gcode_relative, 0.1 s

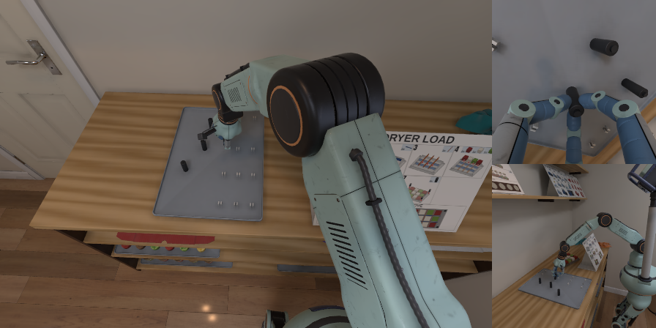R 553 375 67, 23 16 -96, 93 24 26, 11, tips 0 -12 145, 13 8 145, -11 7 145. Base. Camera 39 222 698, 55 9 -83, 16 -99 0

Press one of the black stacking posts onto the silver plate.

G91 G1 X2.1 Y-6.6 Z15.7 A0.0 B0.2 C-0.8 S30.0
